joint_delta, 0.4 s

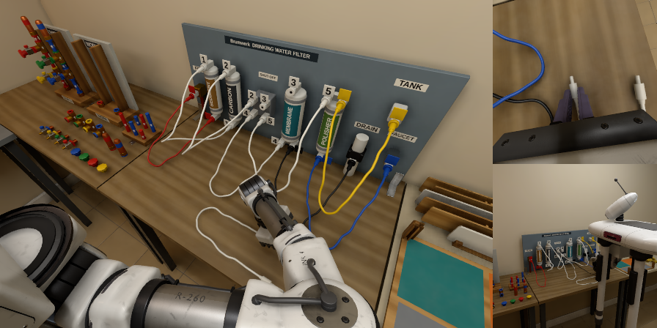R joints 74 101 -115 126 66 -86 144, 599 -212 15, 1 -48 -88, -100 -4 0, 12. Torso joints 663. Base. Camera 294 -296 684, 57 39 -72, 54 -84 -4

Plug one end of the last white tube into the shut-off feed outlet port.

R523538552532533496443488 B500500500
